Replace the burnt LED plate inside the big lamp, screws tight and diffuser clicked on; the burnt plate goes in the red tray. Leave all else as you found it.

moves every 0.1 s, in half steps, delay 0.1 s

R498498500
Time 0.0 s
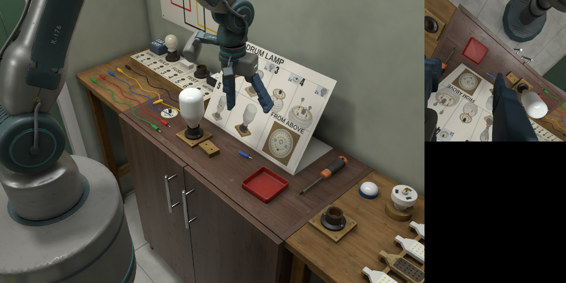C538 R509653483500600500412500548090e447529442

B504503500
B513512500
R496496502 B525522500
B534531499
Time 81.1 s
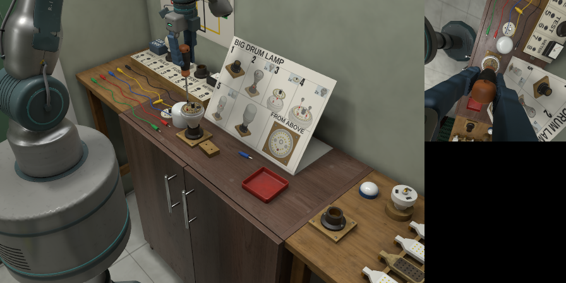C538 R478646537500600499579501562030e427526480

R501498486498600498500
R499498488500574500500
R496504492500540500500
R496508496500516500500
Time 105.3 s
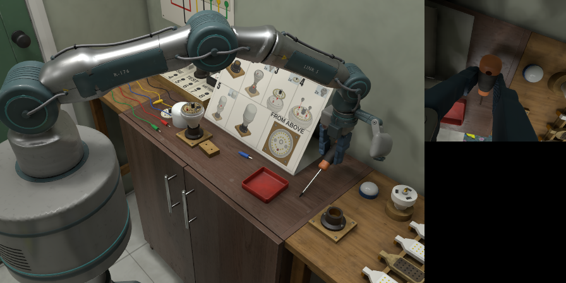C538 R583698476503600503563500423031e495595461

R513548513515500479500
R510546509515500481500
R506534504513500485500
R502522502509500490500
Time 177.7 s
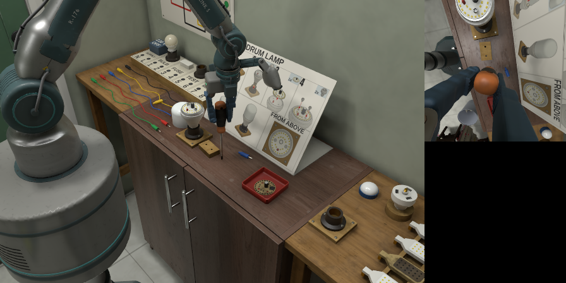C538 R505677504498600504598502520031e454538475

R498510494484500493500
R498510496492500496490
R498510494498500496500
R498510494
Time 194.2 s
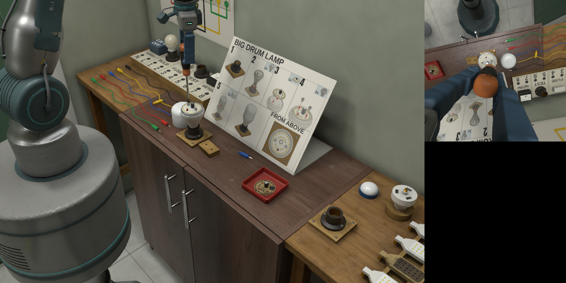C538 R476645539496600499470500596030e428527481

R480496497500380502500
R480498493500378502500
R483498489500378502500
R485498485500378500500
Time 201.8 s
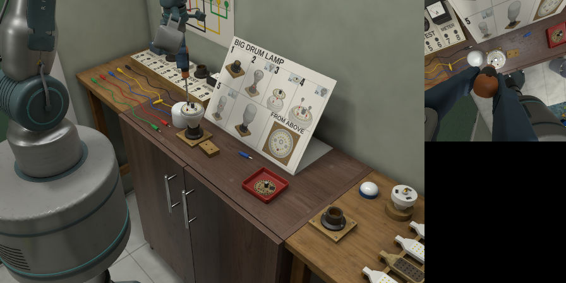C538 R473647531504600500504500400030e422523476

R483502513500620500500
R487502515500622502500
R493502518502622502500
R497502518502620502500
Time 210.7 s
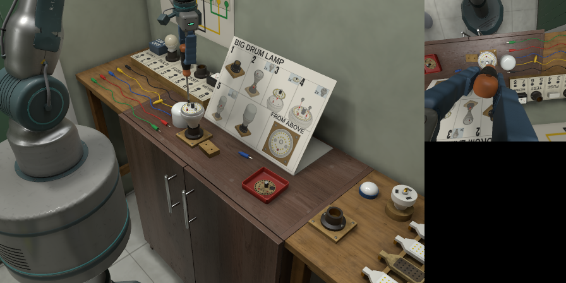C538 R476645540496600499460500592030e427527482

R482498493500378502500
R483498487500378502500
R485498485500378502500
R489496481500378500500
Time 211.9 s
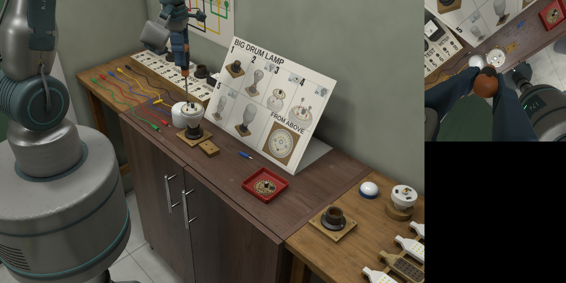C538 R473646532503600499486500401030e422523476

R502500498500478498500
R498506498500490500500
R496510498
R498506498
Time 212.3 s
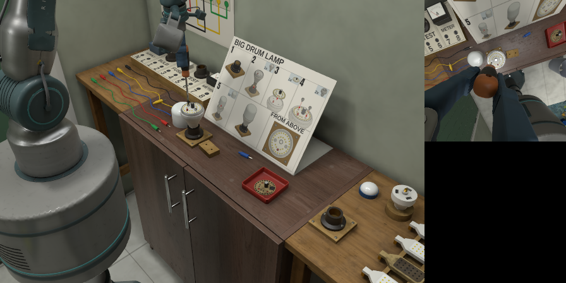C538 R474646532504600500506500400030e422523476

hold
hold
R490502501500542500500
R484502505500582500500
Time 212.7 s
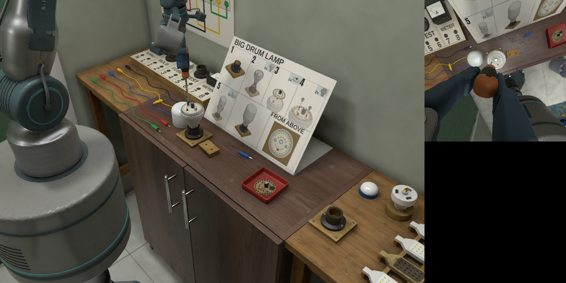C538 R474647531504600500506500400030e423523476

R484502509500600500500
R487502511500602502500
R491502514500602502500
R493502514502602502500
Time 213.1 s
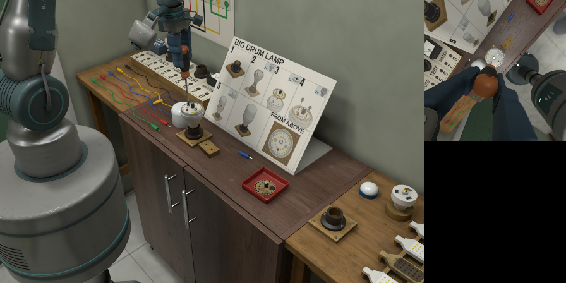C538 R471647533504600497445500417030e422524478

R497502514502602502500
R499502516502604500500
R503502516502604500500
R505502514502602500500
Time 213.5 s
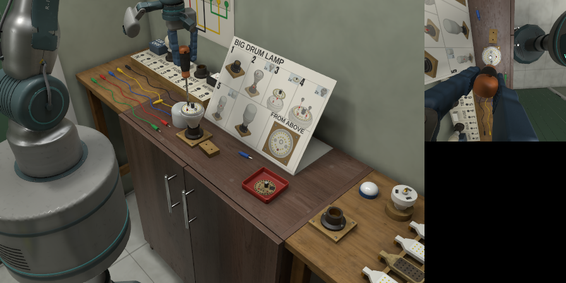C538 R471647537501600495403500475030e424525481

R509502511504602500500
R512502509504604498500
R512502507504604498500
R514502505502600498500
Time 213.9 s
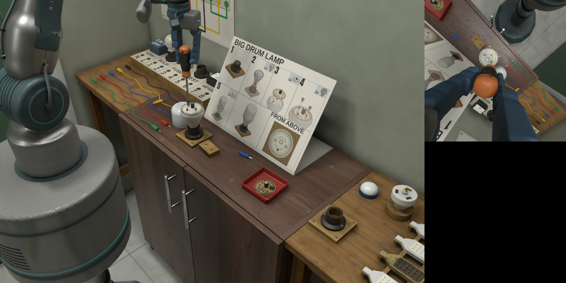C538 R473647539498600495411500546030e427527483

R494498498500472500500
hold
hold
hold
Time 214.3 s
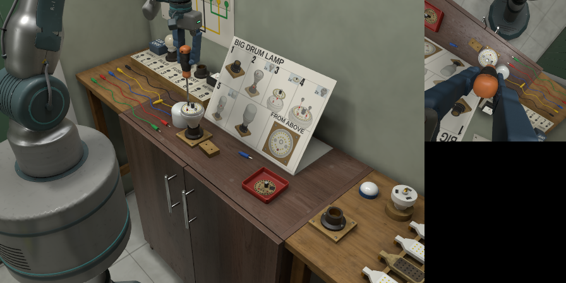C538 R473647539497600495415501552030e427527483

hold
R504498498502530500500
R506500498504562500500
R510500501502576500500
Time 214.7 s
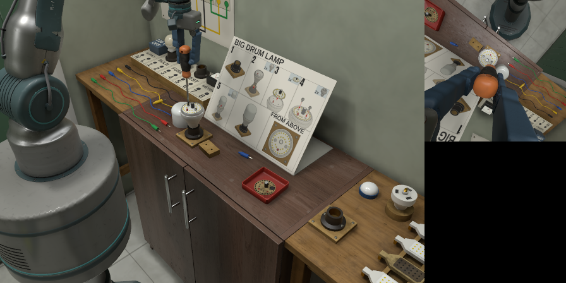C538 R474647539497600495419500558030e427527483

R508502500500572500500
R504502500500548498500
R500502498502520498500
hold
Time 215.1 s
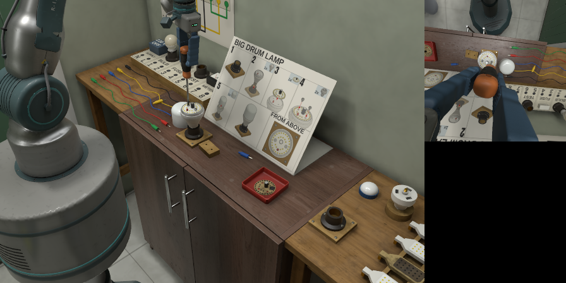C538 R476647540495600497453500588030e428528483

hold
R502502500500524498500
R504502498500544498500
R504502498502536498500
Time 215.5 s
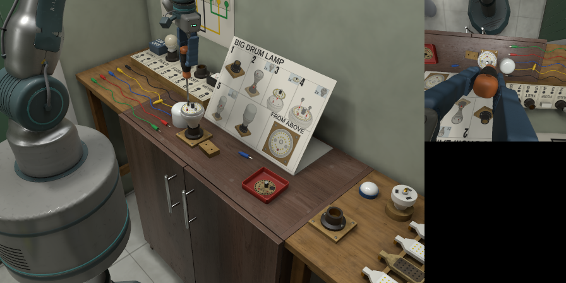C538 R476647540495600498459500591030e429528483

R500502498502516498500
hold
hold
R498492500502496498500
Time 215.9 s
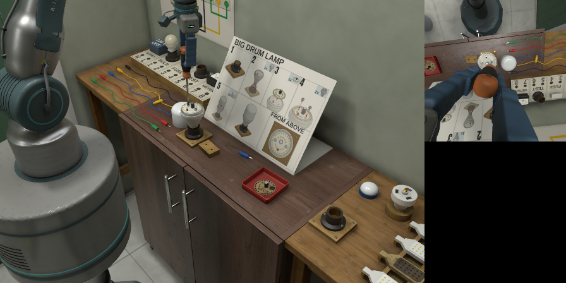C538 R477647539495600498473500596030e429528483

R496484500502480500500
R490476499502440500500
R482476497502402500500
R480478491500384500500
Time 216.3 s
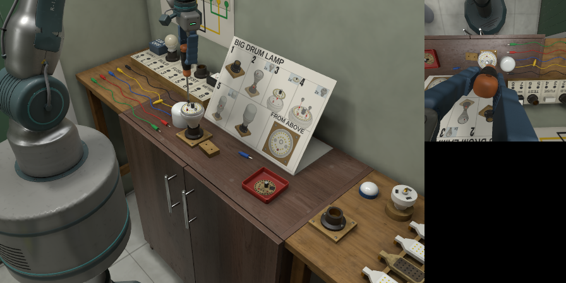C538 R476645540495600498455499589030e428527482

R485480485500380500500
R493480478500380500500
R497484472500380502500
R504488466500380502500
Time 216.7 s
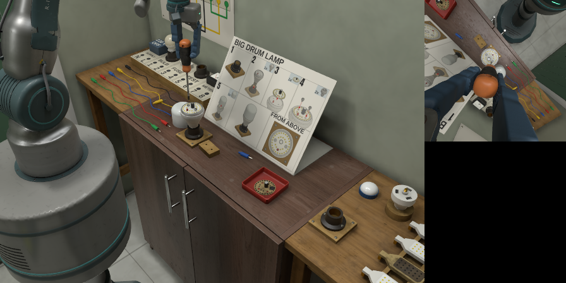C538 R473641537499600496403500524030e424524479

R510494464500380500500
R514498463500380500500
R516502465500380500500
R518506467500380500500
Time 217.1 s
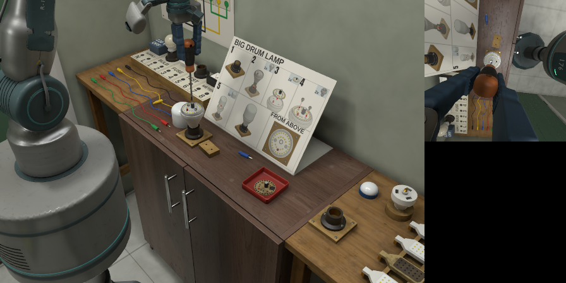C538 R475640530501600497420499440030e422522474

R517508473500384498500
R513510481500408498500
R507512490500436500500
R502510496500460500500
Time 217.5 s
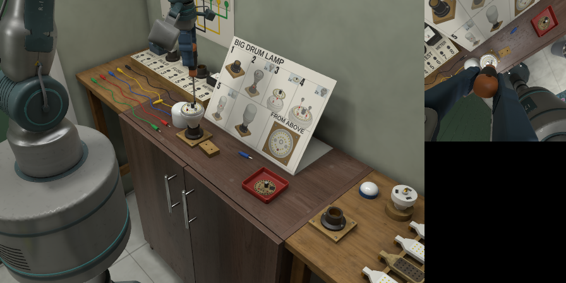C538 R479642525503600499487500401030e423522472

R500508496500478498500
hold
hold
R498496500500500500500
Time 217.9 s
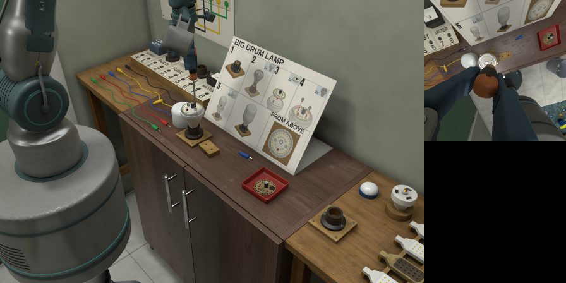C538 R480645524503600500506500400030e424522472

hold
hold
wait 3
R498500500
R496504500502498500500
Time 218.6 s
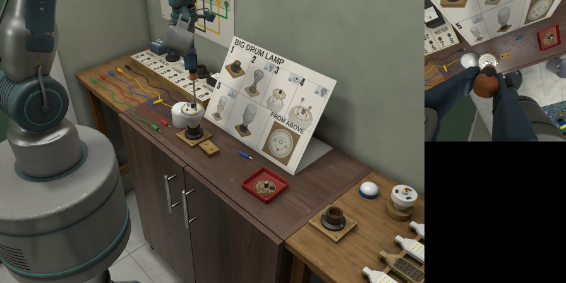C538 R480645524503600500506500400030e424522472

R496508500
R496510498500508500500
R492506504498550500500
R488504509500594500500
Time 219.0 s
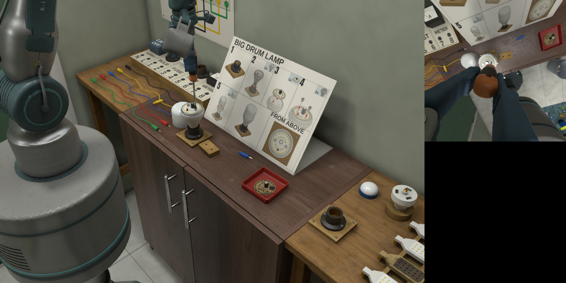C538 R480646524503600500505500400030e424523473

R487504513500616500500
R489504513500612500500
R493504510502572500500
R496504504502528500500
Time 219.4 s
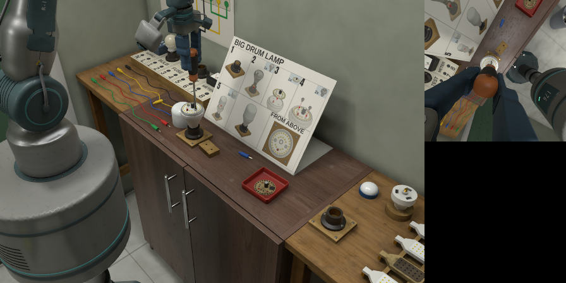C538 R478646527503600496437499423030e424524475

hold
hold
R498494498
R498486496502494502500
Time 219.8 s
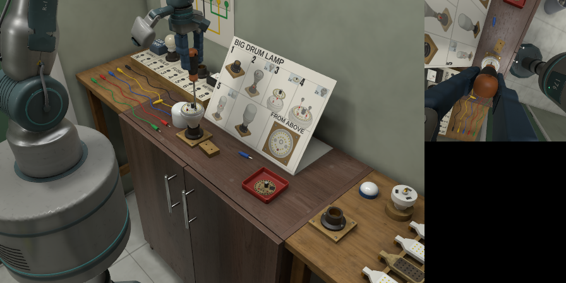C538 R478646527503600496428499431030e425524476

R500484492502468502500
R501490490502438500500
R503496490502424498500
R505498490500422498500
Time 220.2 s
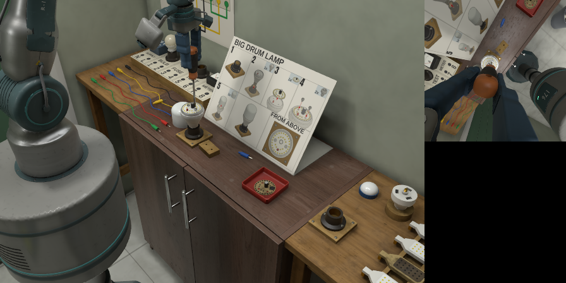C538 R478644526502600498451500413030e424523474

R509496490500420500500
R508496492500426500500
R504496494500454498500
R500498496500482498500
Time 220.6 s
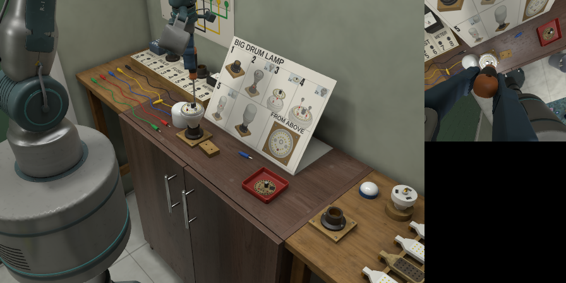C538 R480644524503600500503500400030e424522472

hold
hold
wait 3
R496498500
R496500500
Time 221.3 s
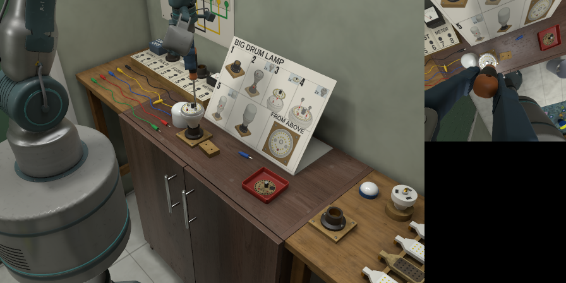C538 R480644524503600500507500400030e424522472

hold
hold
R498498498
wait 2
R498500498
R498502498
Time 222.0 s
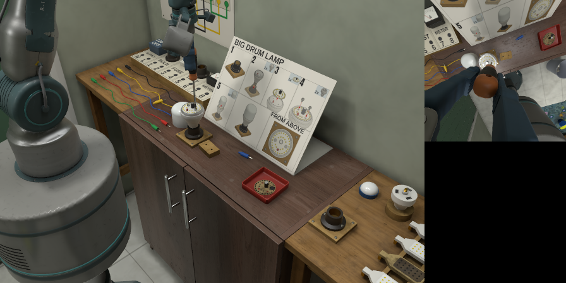C538 R480645524503600500507500400030e424522472

R498504500
R496504500
R496504500
R498496498
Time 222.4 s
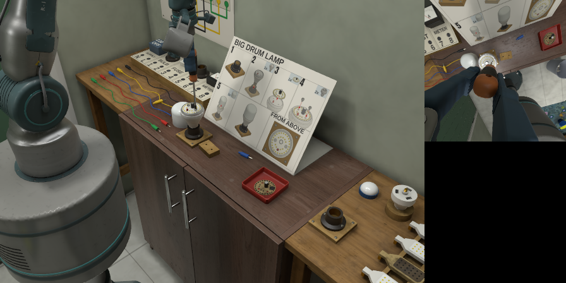C538 R480646524504600500506500400030e424523473

hold
hold
hold
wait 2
R492500504500548500500
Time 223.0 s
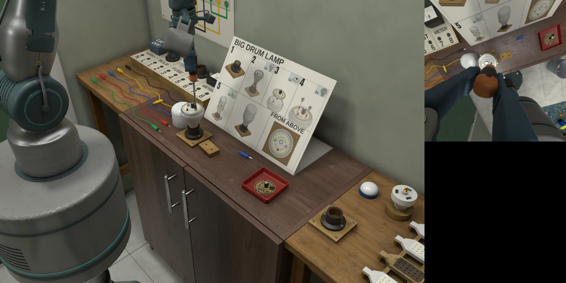C538 R480646524503600500507500400030e424523473

R486502509500596500500
R485502515500618500500
R487502515500612500500
R493502510502572500500
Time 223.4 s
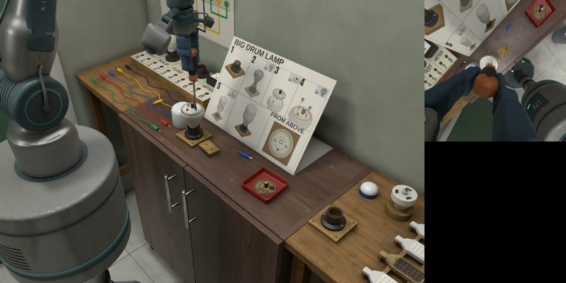C538 R478646526503600497453499412030e424523474

R496502504502528502500
hold
hold
R496492500
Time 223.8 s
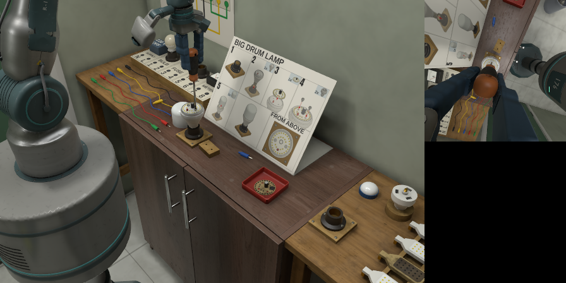C538 R478646527502600496427499432030e425524476

R498486498502492500500
R498486494502466500500
R501492488502438500500
R505496488502424500500
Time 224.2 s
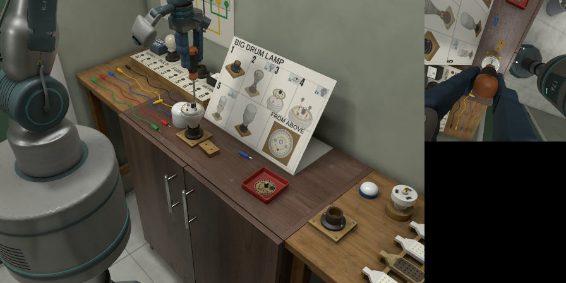C538 R478645527502600497434499425030e424523474

R507496488500420500500
R507496490500420498500
R506496492500426498500
R504498494500454498500
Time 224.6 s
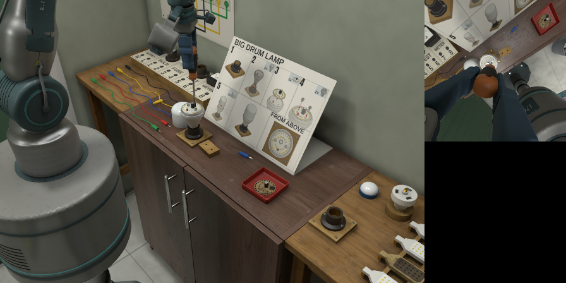C538 R479644525503600499486500401030e423522472

R500498496500482500500
hold
hold
hold
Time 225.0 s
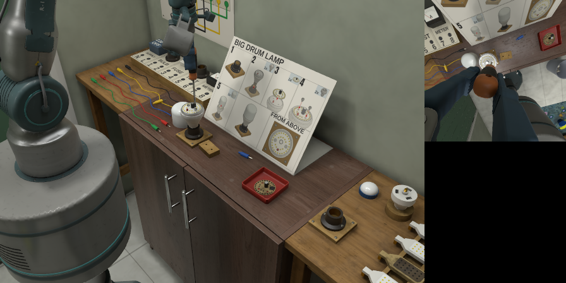C538 R480644524503600500507500400030e424522472

hold
hold
R496498500
R496500500
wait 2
R496498498
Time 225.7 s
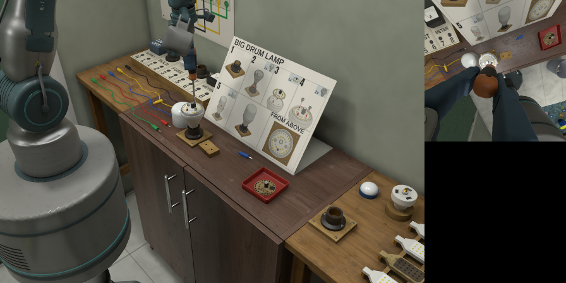C538 R480645524503600500507500400030e424522472

hold
hold
R498500498
R498502498
R498504498
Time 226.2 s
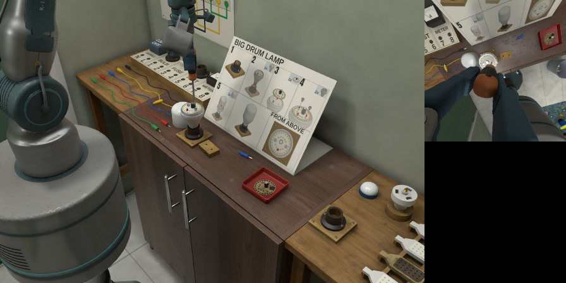C538 R479645524503600500507500400030e424522472

R498504500
R498504500
R498498500
hold
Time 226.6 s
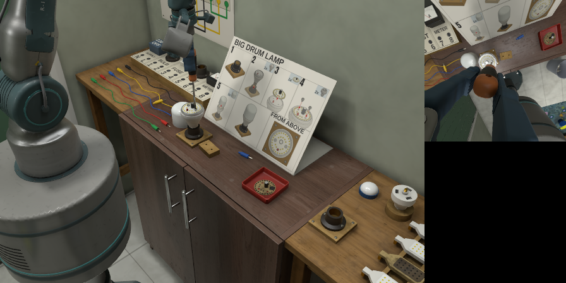C538 R480646524504600500507500400030e424523473

hold
hold
R496496498
hold
R494498502500518500500
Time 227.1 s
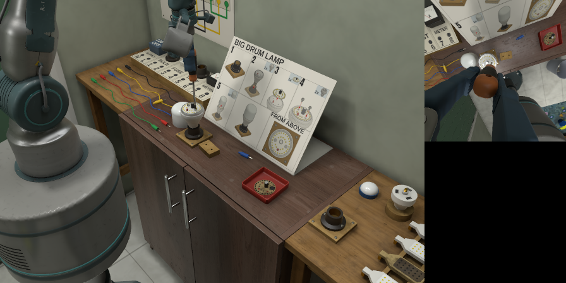C538 R480646524503600500507500400030e424523472

R490500505500562500500
R487502511500602500500
R487502513500618500500
R489500513500602502500
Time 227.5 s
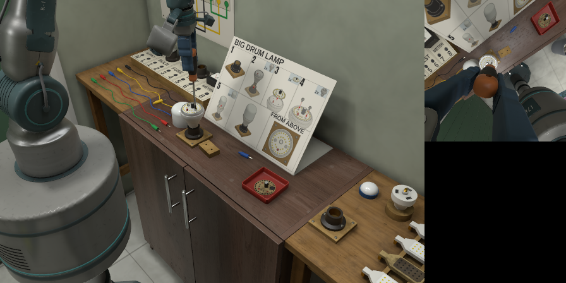C538 R478646525504600498467500406030e424523474

R494500508502556502500
hold
R494500500504502502500
hold
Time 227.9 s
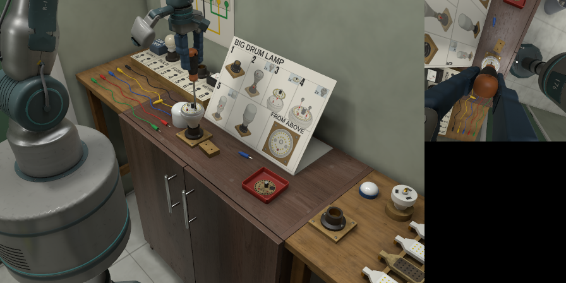C538 R477646527503600496428499431030e424524475

hold
R496492500
R496484500502492502500
R500484494502466502500
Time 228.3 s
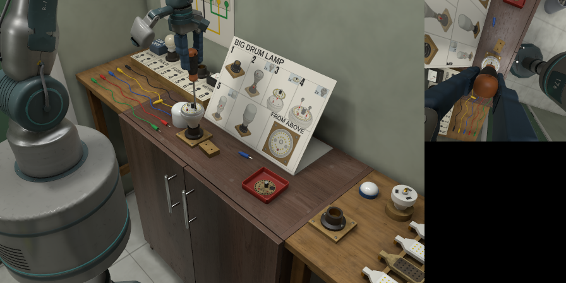C538 R477646527503600497427500431030e424523475

R505492488500438500500
R507498488500422500500
R507498488500420500500
R509496490500422498500
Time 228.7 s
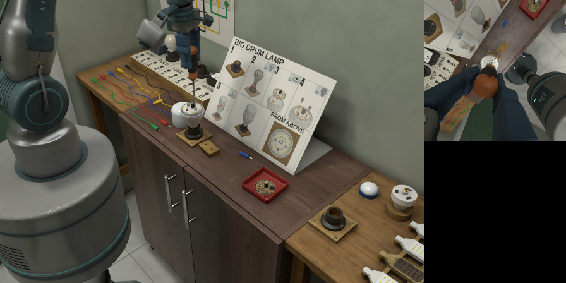C538 R478644526502600498458499409030e424523473

R507496490500426498500
R504496494500452498500
hold
hold
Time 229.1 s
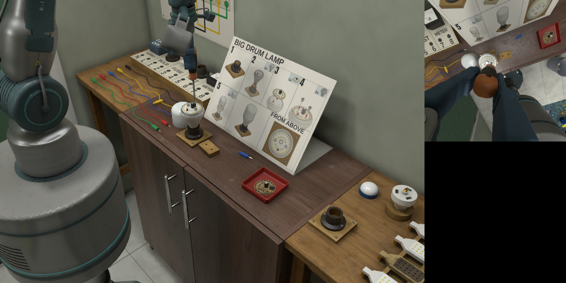C538 R480644524503600500506500400030e424522472

R496498500500500500500
hold
hold
hold
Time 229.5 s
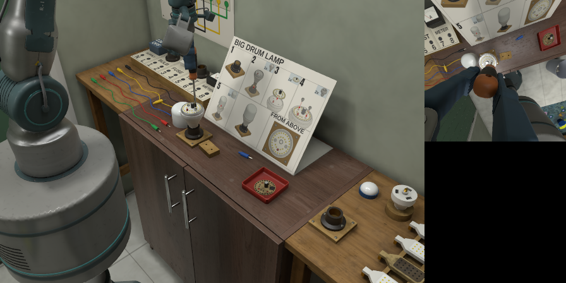C538 R480644524504600500507499400030e424522472

R498496498
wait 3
R500500500
hold
R500500500
hold
hold
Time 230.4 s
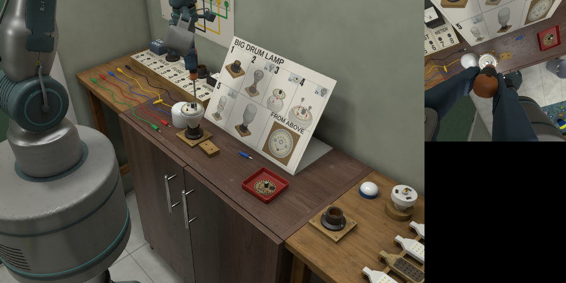C538 R480645524504600500507499400030e424523472

hold
R498498498
R498502498
R498504498
R498504500
R496504500
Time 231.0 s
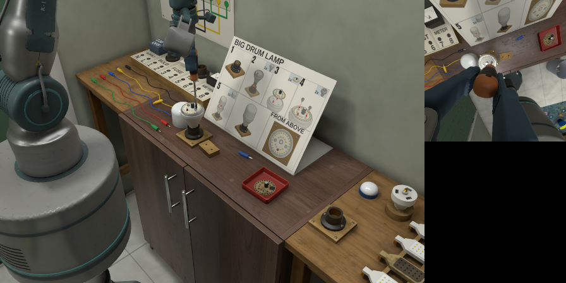C538 R480646524504600500507500400030e424523473

R498498498
R498496498
hold
hold
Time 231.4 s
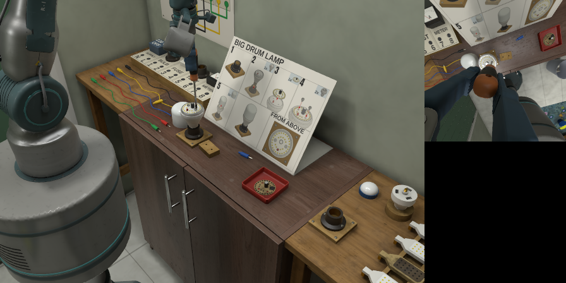C538 R480646524503600500507500400030e424523473

hold
hold
R492500504500548500500
R488502509500596500500
R485502513500618500500
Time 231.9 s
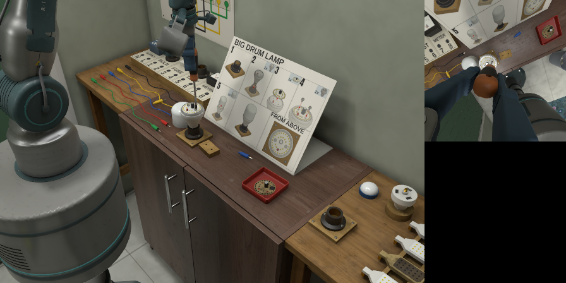C538 R480646525503600499484500401030e424523473

R489502513500612500500
R493500510502572500500
R498500504502528500500
hold
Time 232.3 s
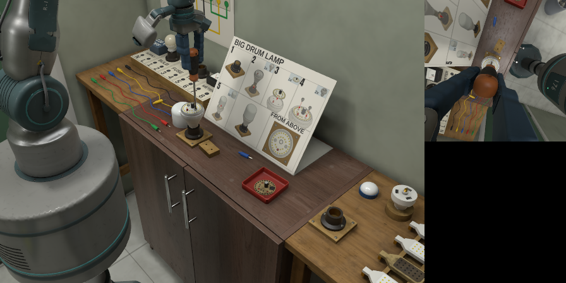C538 R478646527502600496428498431030e425524476

hold
R498490500
R498484500502494498500
R498486494502466500500
